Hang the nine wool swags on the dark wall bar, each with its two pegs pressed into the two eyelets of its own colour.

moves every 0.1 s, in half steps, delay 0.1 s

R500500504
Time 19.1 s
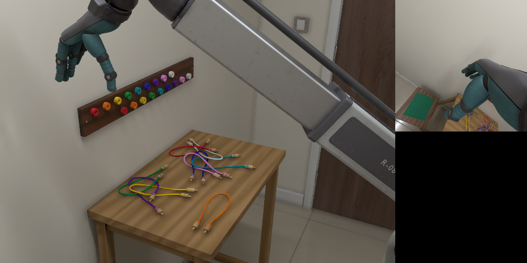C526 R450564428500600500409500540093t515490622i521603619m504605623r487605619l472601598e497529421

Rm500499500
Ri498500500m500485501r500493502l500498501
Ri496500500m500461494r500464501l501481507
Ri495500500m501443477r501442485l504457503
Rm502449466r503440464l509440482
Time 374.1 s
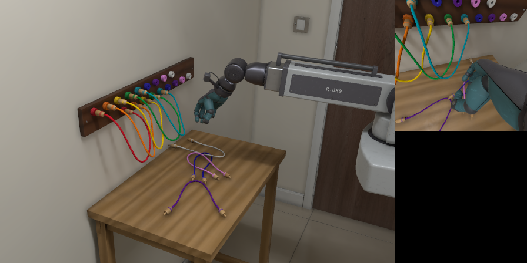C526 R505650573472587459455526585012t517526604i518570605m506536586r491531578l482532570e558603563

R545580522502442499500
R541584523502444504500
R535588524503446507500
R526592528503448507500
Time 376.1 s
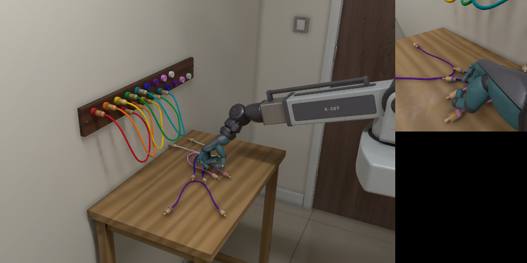C526 R514695568504587451401510510007t517529604i518566605m506536587r491531578l482532570e561643581

R431510507497498503500
R429512532
R442514532498500501500
R467520519
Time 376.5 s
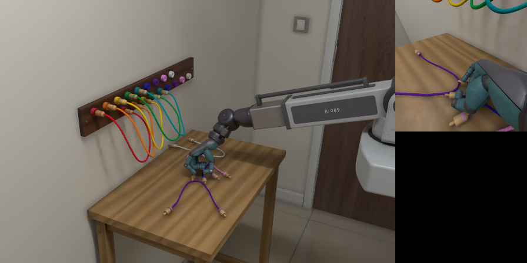C526 R501697568503586449401507508008t517528604i518567605m506536587r491531579l482532571e548646585

R488526508
R499528503
R501526502t500501500i500498499
R501518502t500505500i500495499
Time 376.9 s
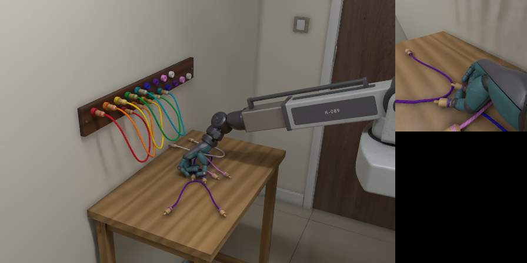C526 R498701570502586449401507508008t517528604i518567605m506536587r491531579l482532571e546650586

R501510502
R501510502i500496500
Ri500496501
Rt499503500i500497501
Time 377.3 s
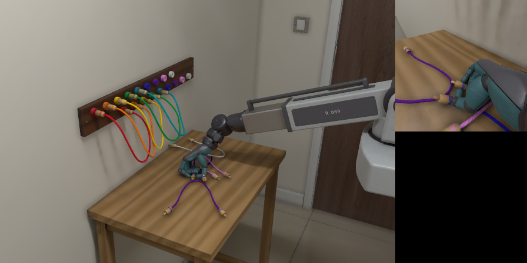C526 R498703570502586449401507508003t518531604i519561603m506536587r491531579l482532571e546652587

Rt499504500i500496500
Rt499504498i500497499r500500499l501500500
Rt500510495i502492496m500499497r500499496l501500497
R500508500t501515491i503487492m500498496l502499496
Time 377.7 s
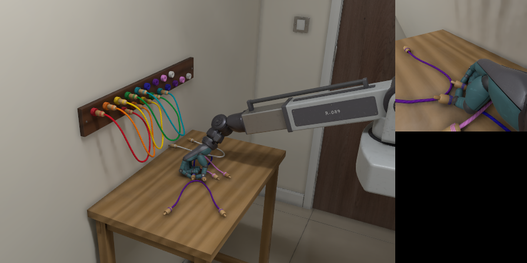C526 R498703570502586449401507508000t518532605i519559604m506536587r491531578l482532571e546652586

Rt501516492i503486492m500498496r500499496
R500508500m500498496r500499496l502499496
Ri503487492m500498496r500499496l501499496
Rt500515491i503486491m500499496r500499496l501499496
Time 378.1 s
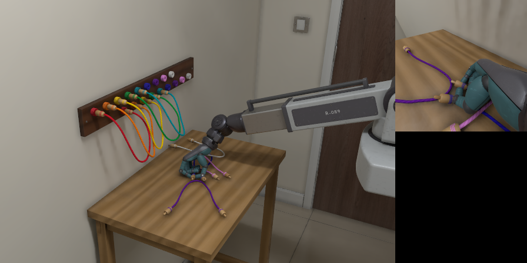C526 R498703570502586449401507508000t519534604i519558603m506534582r491530575l483531566e546652586

R504506498t501518489i504484489m500499496r500499496l501500496
R521496488t503527480i506477480m500499496r500499496
R543482479t503529477i507475477m500499496r500499496
R563462470m500499496r500499496l500500498
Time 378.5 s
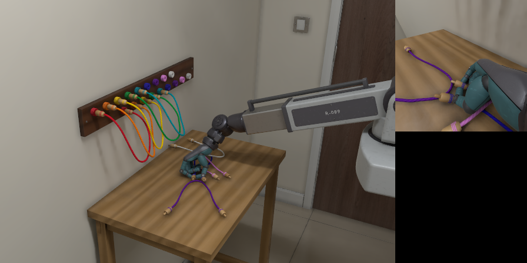C526 R500703569502586449401507508000t519535604i519558603m507532577r491529571l484530561e548651586

R570440466t503526481i506477481m500499496r500499496l500500498
R557410475500506500500t502522485i505480485m500499496r500500496l500500497
R534386489501514497500t502522484m500500497r500500496
R522372499498518490500t503525480i506478482l500501499
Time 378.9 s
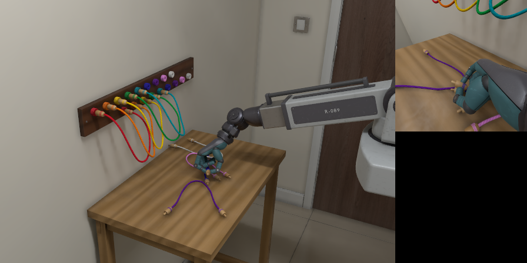C526 R513690563501586449401507510000t518535605i519558603m507531572r492528567l483530557e562640578

R516370506493520484500t503527477i506476479m500501499r500500497
R513370514492522477500t504529474i507475476m500501499
R511372519495524474500t504529475r500501498
R508372523499530474500
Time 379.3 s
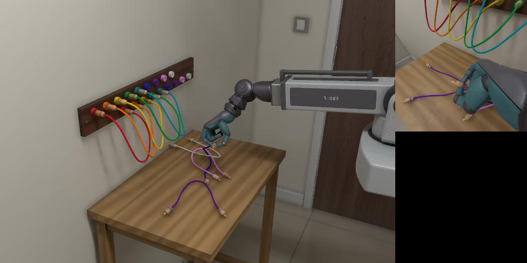C526 R517660564503585447405520526000t518535605i519558603m507532570r492528564l483531556e566610576

R503374527501536478500
R499374533504544485500
R497376537507548492500
R496378539512550501500
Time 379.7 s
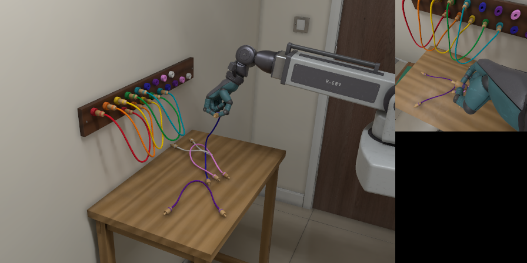C526 R519634569499585448420530551000t518535605i519558603m507532570r492529564l483531556e566587573

R491382543513552510500
R485384546512550517500
R481384546510548517500
R474384545504548509500
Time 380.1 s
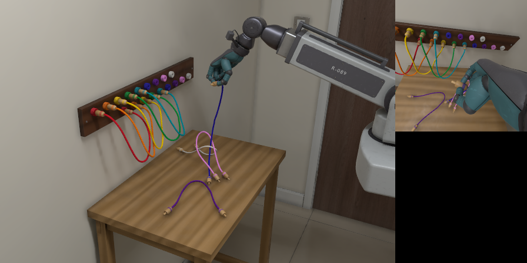C526 R517612577479588458438521576000t518535605i519558603m507532570r492529564l483531556e569573570

R467386539501546502500
R454392520498546496500
R442404493497544497500
R428434456497544497500
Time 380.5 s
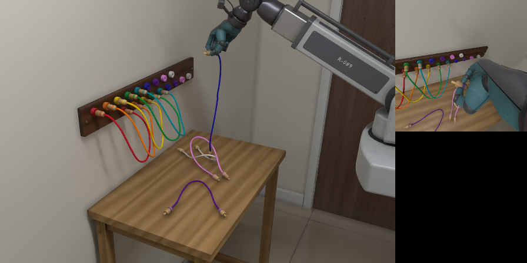C526 R511589584464588469466519592000t518535605i519558603m507532570r492529564l483531556e562554568

R418472425497544497500
R413506412497542497500
R413530418497540497500
R416558444497538497500
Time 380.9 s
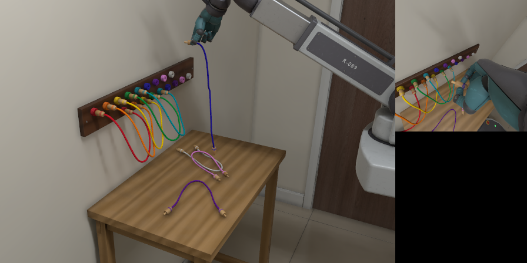C526 R494581571458588479497521598000t518535605i519558603m507532570r492529564l483531556e541545551

R422582473495538498500
R447598519496536500500
R477602556496534500500
R502600582496532500500
